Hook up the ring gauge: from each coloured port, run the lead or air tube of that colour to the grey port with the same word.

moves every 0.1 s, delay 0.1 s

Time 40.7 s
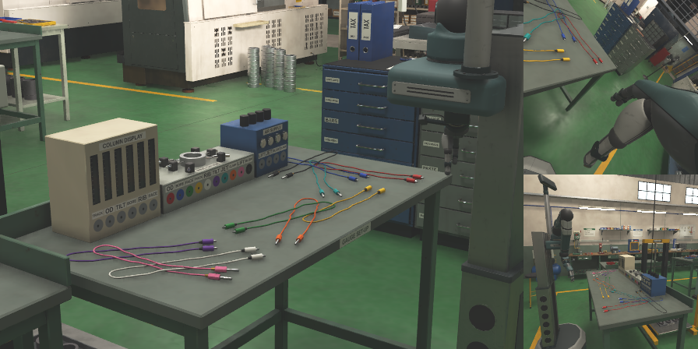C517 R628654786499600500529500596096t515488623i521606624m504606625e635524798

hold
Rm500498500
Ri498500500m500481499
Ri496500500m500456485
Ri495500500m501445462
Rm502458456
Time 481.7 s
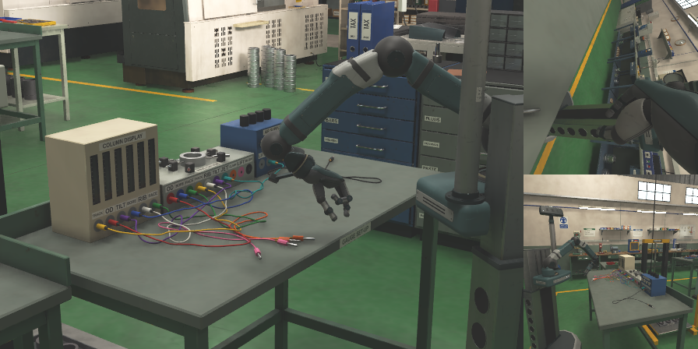C517 R548672742534584459585491552012t515528625i515565626m506544575e578573744

B569500522
B567500522
R500500499500500500500 B565501523
B561501523
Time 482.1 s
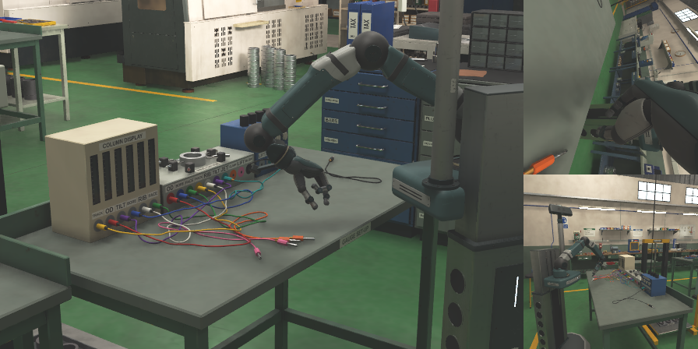C517 R537672763537584461581491558012t515528625i515565626m506544575e567573768

B556500519
B551500516
B545500517
B538500515
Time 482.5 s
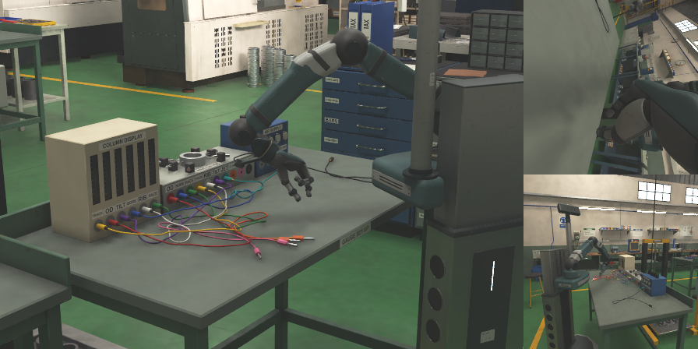C517 R527672780539584463578491563012t515528625i515565626m506544575e556574786

B530500511
B522500509
B515500506
hold
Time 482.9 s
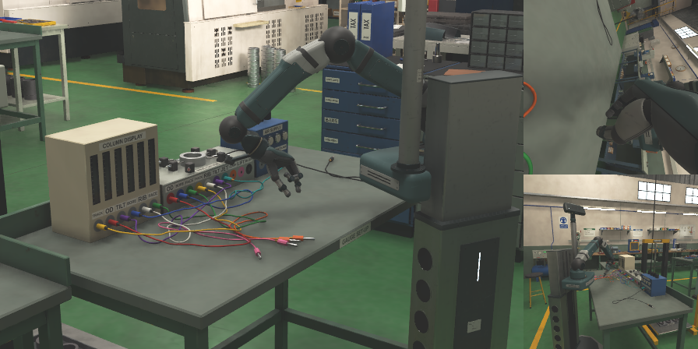C517 R521672789540584465575491565012t515528625i515565626m506544575e550574796

hold
hold
hold
R500500501
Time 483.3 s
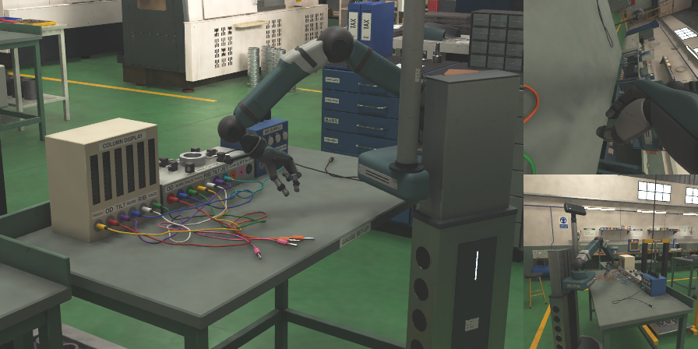C517 R520672789541584465575491566012t515528625i515565626m506544575e549574797

hold
hold
hold
R498501485500496500500
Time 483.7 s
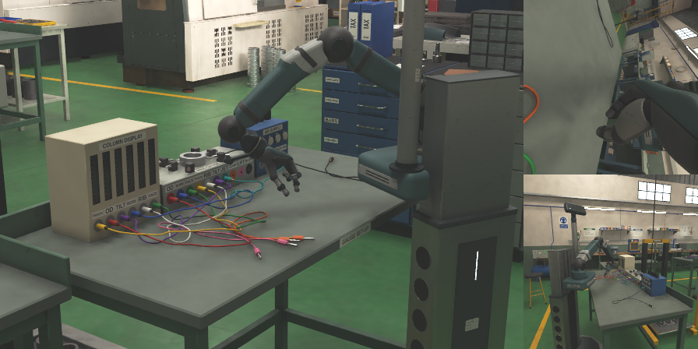C517 R520672790541584465575491566012t515528625i515565626m506544575e549573797

R497501469500492500500
R497502456500489500500
R498503451500487500500
R501503448500486500500
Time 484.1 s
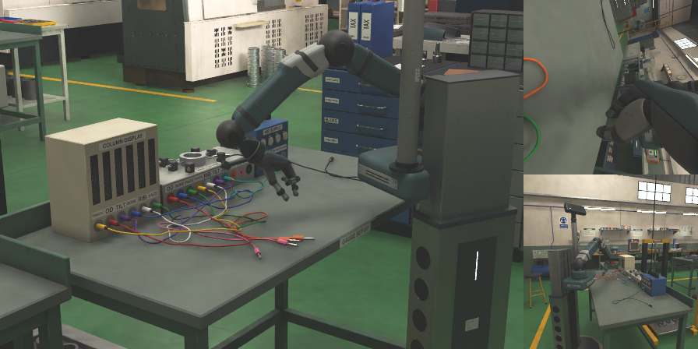C517 R519672778544585470568491573012t515528625i515565626m506544575e549576789

R504503449499487500500
R505509454499488500500
R506516462499490500500
R504523477500494500500
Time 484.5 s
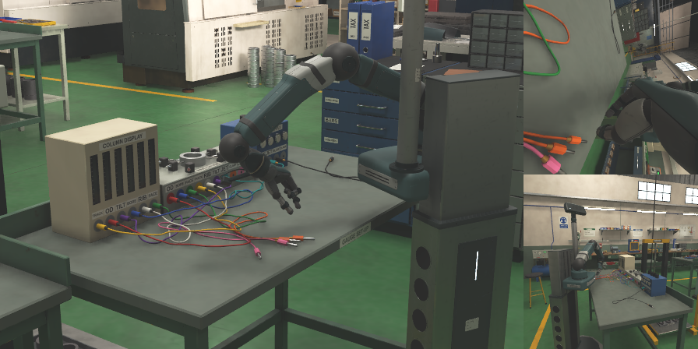C517 R521675756549584479552491585012t515528625i515565626m506544575e551583774

R501525490
R500517499499499500500
R500506502499500500500
hold
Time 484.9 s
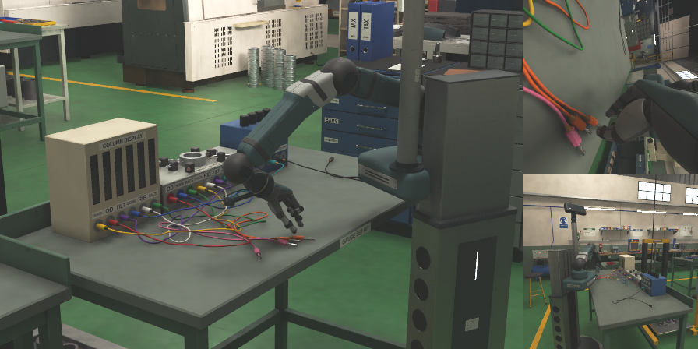C517 R522684749551584482546491588012t515528625i515565626m506544575e550590768

hold
hold
hold
R500508500
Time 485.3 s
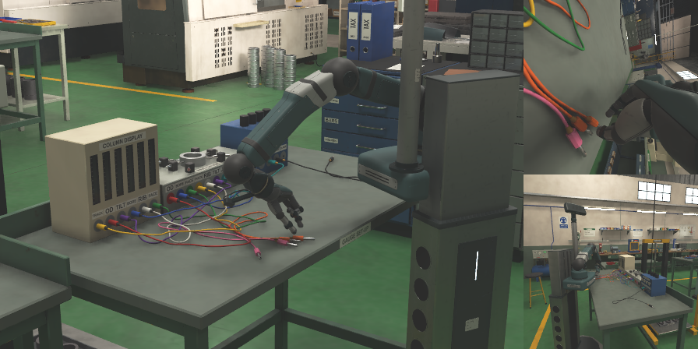C517 R522684750551584482546491588012t515528625i515565626m506544575e550590768

R501516500
R501519500
R500516500
R500510501
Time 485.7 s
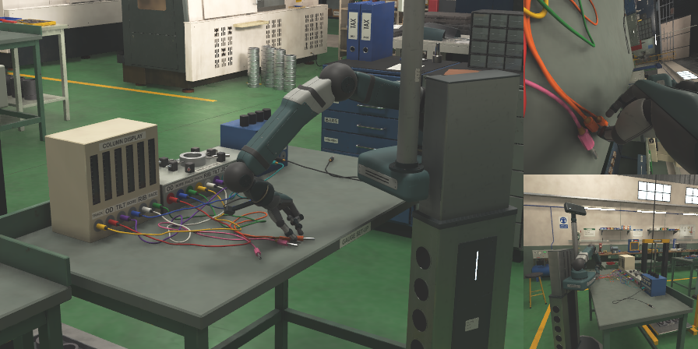C517 R522690750551584482546491588011t513529624i515565626m506544575e549594768

hold
Rt508498501
Rt510498501
Rt509499501i500495500
Rt507499501
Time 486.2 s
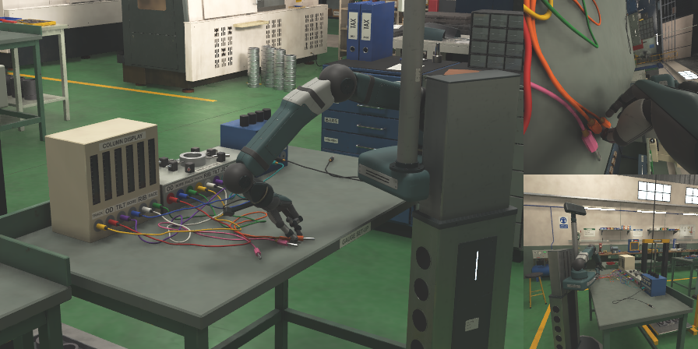C517 R522690750550584481547492588011t508528623i515565626m506544575e548594768

Ri500494500
Ri501494500
Ri501494500
Ri501494500
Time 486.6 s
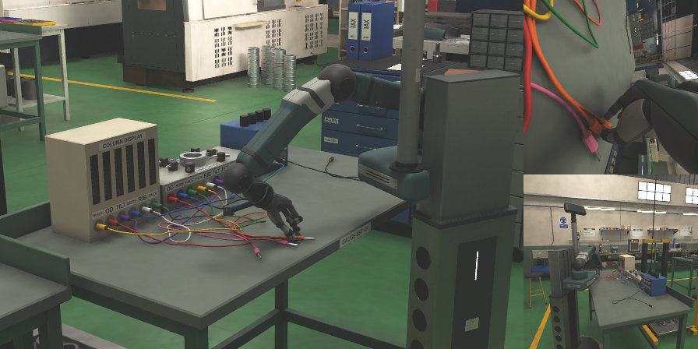C517 R522690750550584481547492588007t508528623i516558626m506544574e548594768

Ri500494500
Rt507502501i500497499
Rt508506499i501494497m500500498
Rt508511498i502491496m500500497
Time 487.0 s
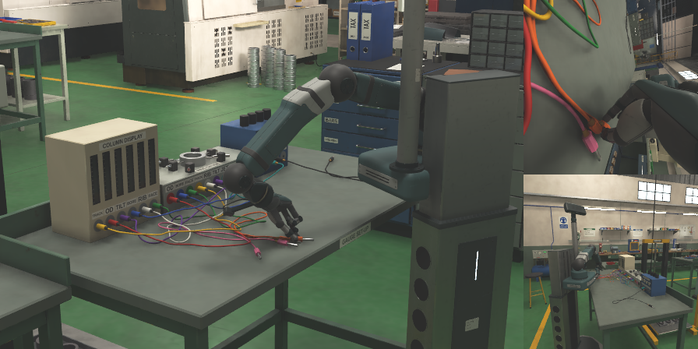C517 R522690750550584481547492588004t508529623i517552625m506544574e548594768

Rt508512498i502491496m500500497
Rt508512498m500500497
R503504499t508512498i501491497m500500497
Rm500500497
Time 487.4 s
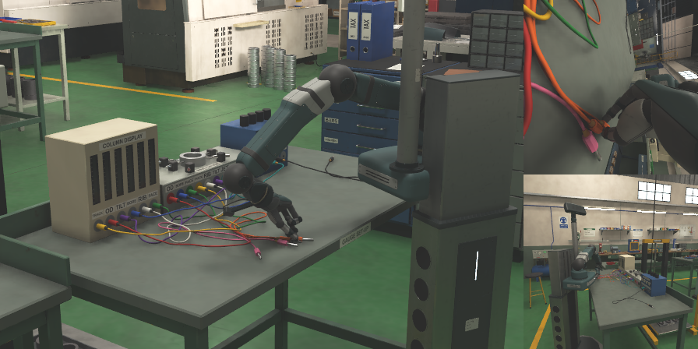C517 R522691750550584481547492588001t507531623i518550624m506544570e548594768

Ri501491496m500500497
Rt506509499i501493497
Rt502503500i500498499m500500501
Rt500499500i500501500
Rt501496500i500503500
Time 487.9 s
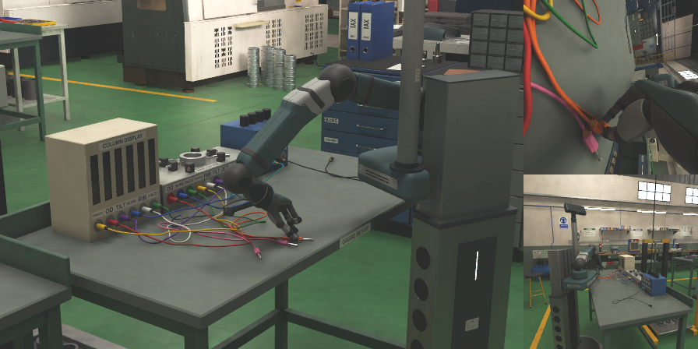C517 R522691750550584481547492588001t507531623i517550624m506544568e548594768

Ri500504500
hold
Rt502497501
Ri499504501
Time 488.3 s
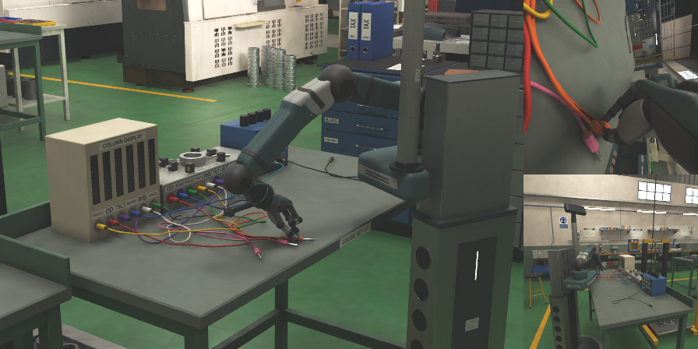C517 R522691750551584481547491588004t506529622i517551623m506544569e548595768

Rt503497501
Rt503497501
Rt504497501i500504502
hold
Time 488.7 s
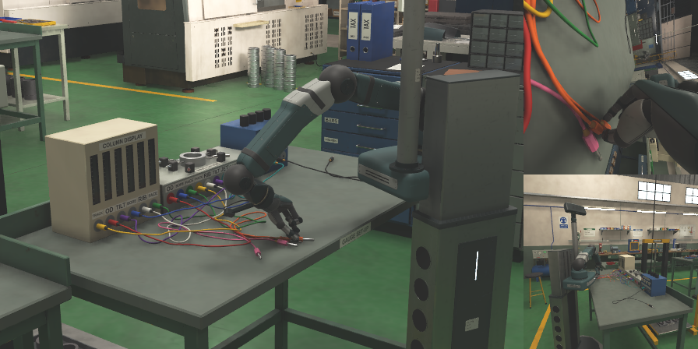C517 R522691750551584482546491588006t505528623i517553624m506544569e548595768

hold
Rt503499500i499504501
Rt509502501i499500502m500500505
Rt508502501
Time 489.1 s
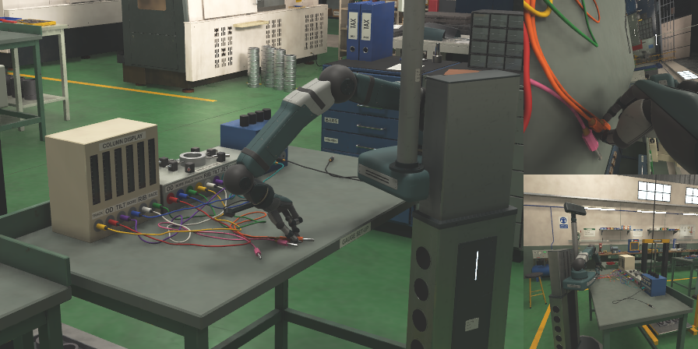C517 R522691750551584482546491588009t508525623i517553624m506544569e548595767

Rt506504500i500503500m500500504
Rt504508499i501498498m500500501
Rt503511498i501495496m500500497
Rt503512498i502491497
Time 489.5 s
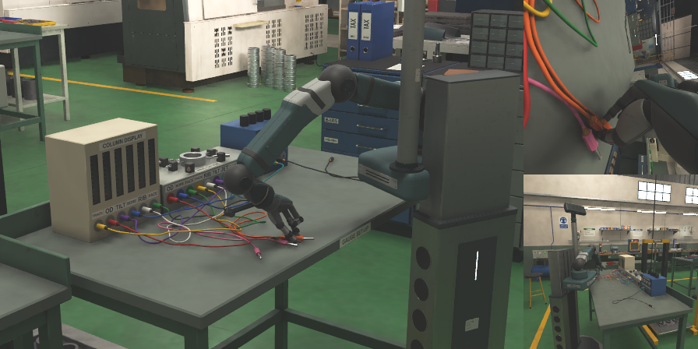C517 R522691750551584482546491588008t511525624i516554625m506544574e548595767

Ri502490496m500500497
Rt503510498i502490497m500500497
Rt503511498i502489496m500500497
hold
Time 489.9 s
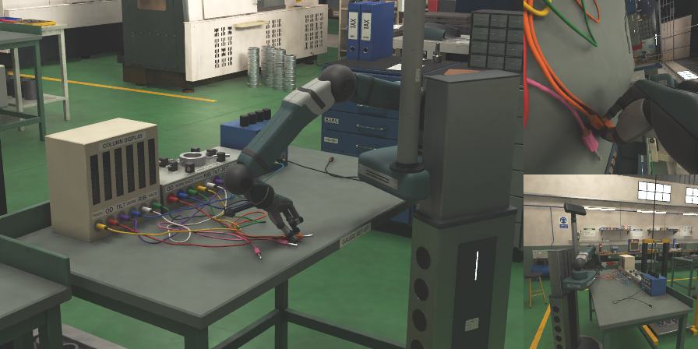C517 R522691750551584482546491588004t511529624i517552625m506544570e548595768

Rt503512497i502489495m500500497
R501501499
R504491497498498501500m500500497
R507480494496496502500
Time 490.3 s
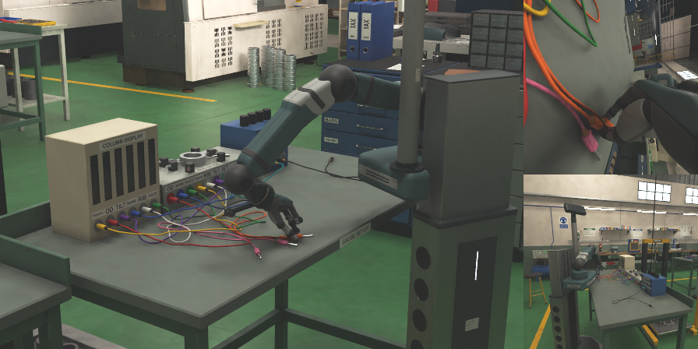C517 R523691750551584482546491588003t510530623i518551624m506544567e548594767

R510471494495495502500t503509498i501491497m500500497
R511468494495494502500t503505499i500495498m500501498
R510465494492493503500t502504500
R509463494490492504500t502505499i500494498
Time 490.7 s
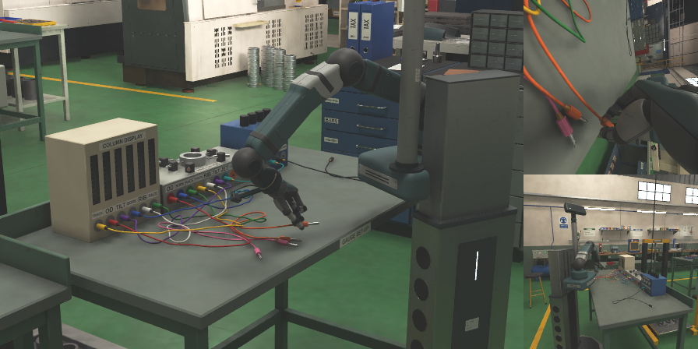C517 R526680747550584479540499592003t510530624i518552625m506544564e554583768

R510460494487490505500t502508498i501492497
R510459494485488506500t501510498i501491497
R510458494485487507500t501511498i501490496
R509458495485486507500t502512497i502488495
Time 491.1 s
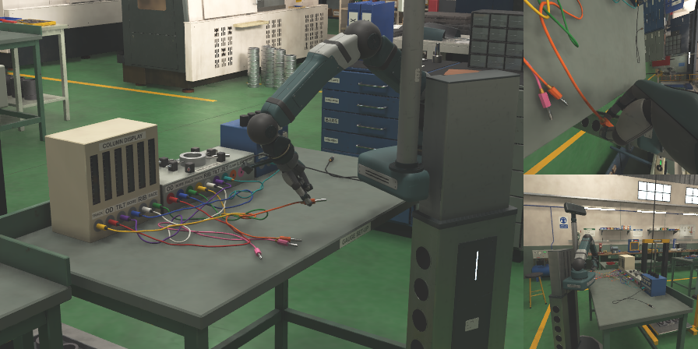C517 R530663744547584471525519595004t511529624i517552625m506545563e566565773

R509458495485485507500t502511497
R509459495486485507500
R509458495487485508500
R508458496487485508500
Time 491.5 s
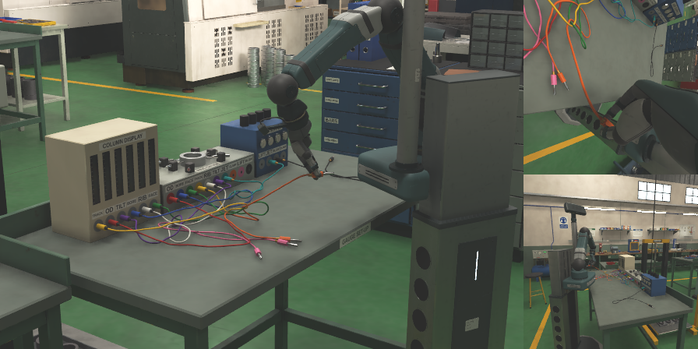C517 R534645741545581463502541591003t510530624i517551625m506545563e580551781

R507458497488484508500
R507458498488484509500
R506457499489484509500
R506456500490483509500t500510498
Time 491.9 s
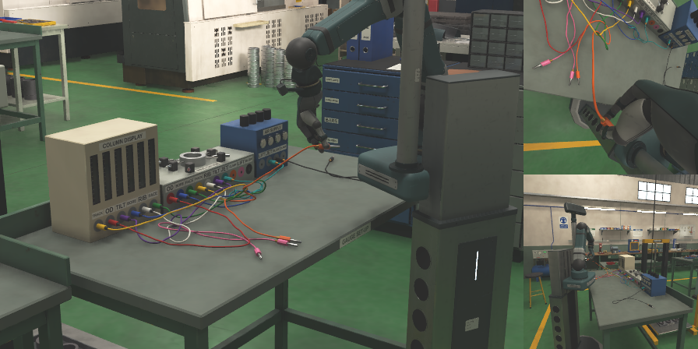C517 R537627740543580458475556579003t511530624i517551625m506545563e595542790

R504457500490483510500
R503457500491483510500
R504456501492483511500
R504456501492483511500
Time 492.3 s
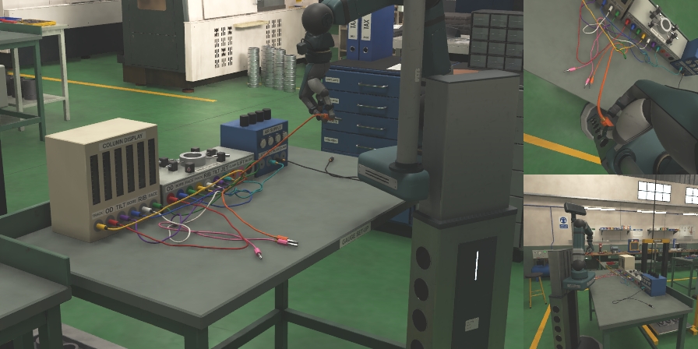C517 R539608740543580457448560561002t510531624i517552625m506545563e607538799

R505457501493483512500
R504458500494483512500
R504462500495485511500t503511497i502488495
R503470500496488509500t503509498i501491497m500500499
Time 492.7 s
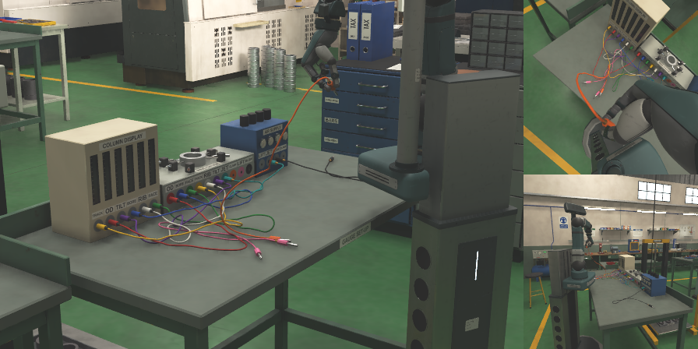C517 R541589740539582459425554538000t508531624i518549624m506545563e616537805

R502483500498493505500t505505499i500496499
Rt506504500i500498499m500500501
Ri501496499
Rm500500502
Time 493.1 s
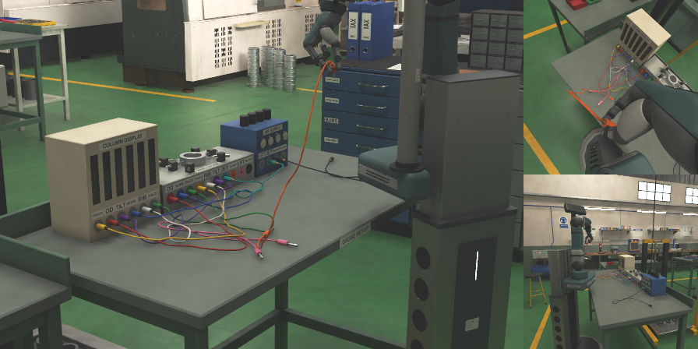C517 R541581740537584461417549527001t509531624i517549624m506545563e619537808

hold
hold
hold
hold
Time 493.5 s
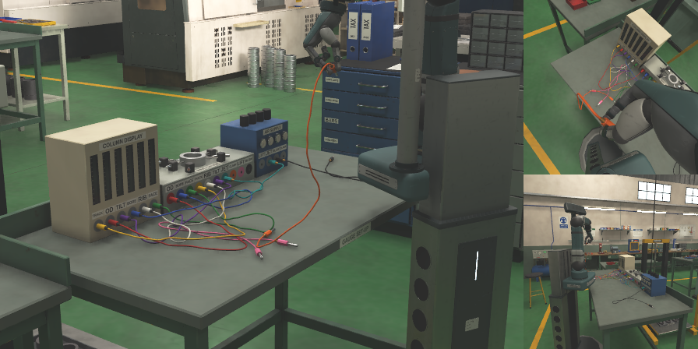C517 R541581740537584461417549527002t511530624i518550625m506545564e619537808

hold
hold
hold
hold
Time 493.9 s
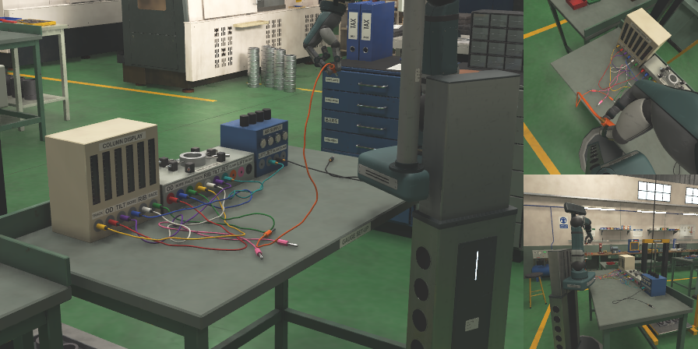C517 R541581740537584461417549527002t511530624i518550625m506545565e619537808

hold
hold
R494502514500507499500
R487504530500515497500
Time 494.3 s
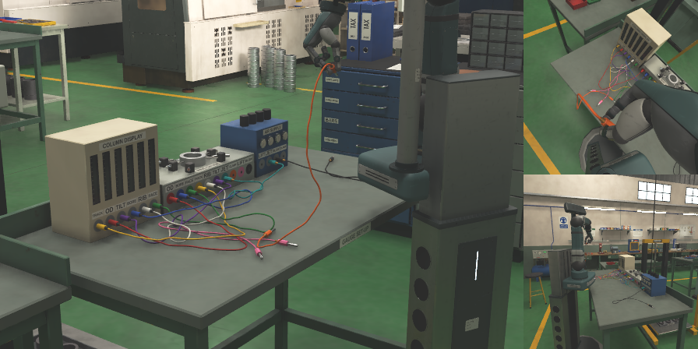C517 R541581740537584461417549527002t511530624i518550625m506545565e619537808

R483505543500521496500
R482506551500525495500t501507498i500494497
R484507555500526495500t501508498i501493497m500500499
R487507557500526495500t501510497i501492496
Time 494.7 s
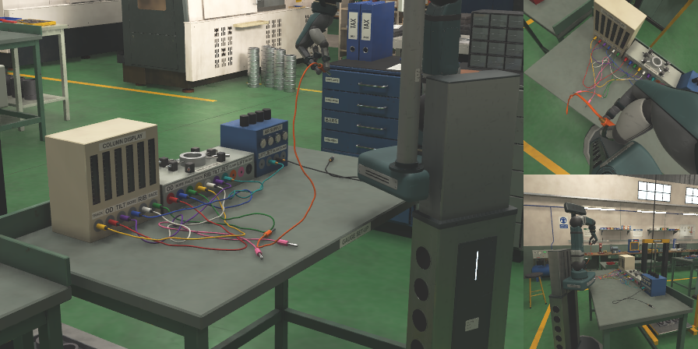C517 R535583756528583451431553549002t511530624i518550625m506545565e622537809

R491507558500527495500t502510497i502491496
R495507558500528494500t502511497i501490496m500500499
R499508559500528494500t503511497i501489495
R501508559500528495500
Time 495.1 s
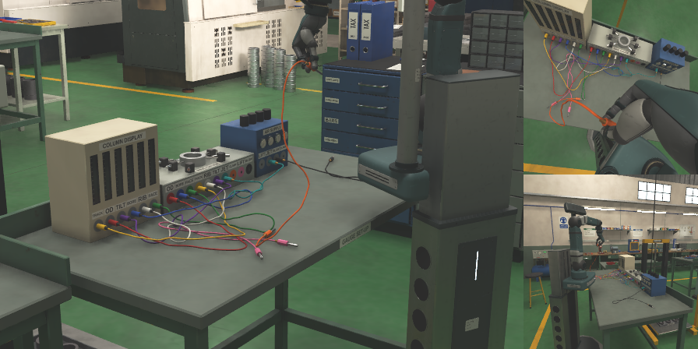C517 R531586779513581443460558571000t509532623i518549624m506545563e625537809

R505507558499528495500
R509508557499529495500i502490496
R510509556499529494500
R510509554499528494500
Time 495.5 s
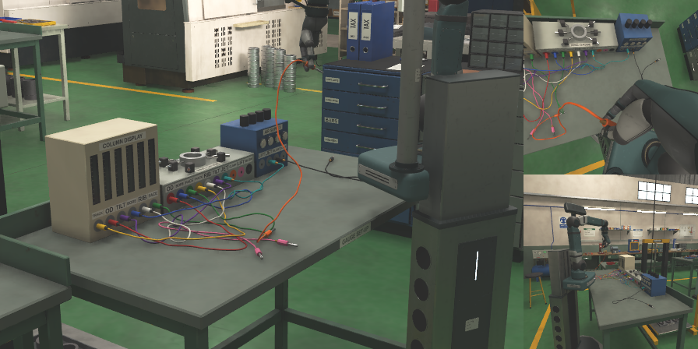C517 R532589802494580440497560580000t508532623i517548624m506545563e628538807

R508511552499528495500
R507512551499527496500
R507512550499526496500
R506512549499525496500
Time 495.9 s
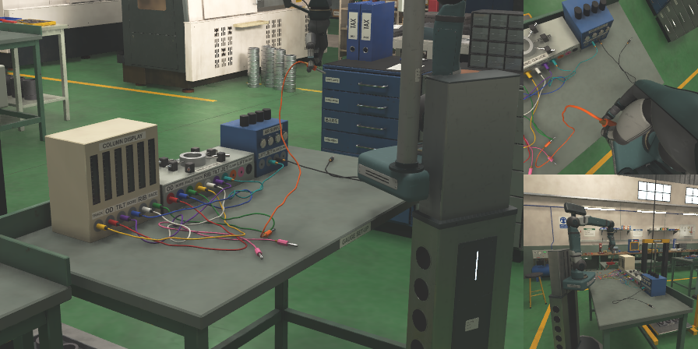C517 R535594825476580445534560572000t508532623i518548624m506545563e626537805

R506513547499523496500
R507513546499522497500
R509513546499522497500
R511512546499522497500
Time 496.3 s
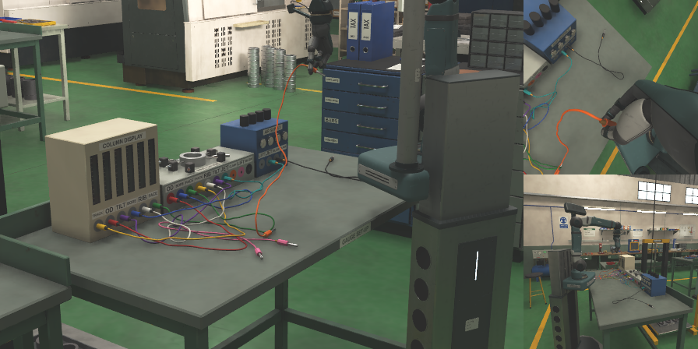C517 R537599846463581454560559555000t508532623i518548624m506545563e619537807

R514512545499522497500t505512498
R516512543499522497500
R519512542498521497500
R521512541498521497500
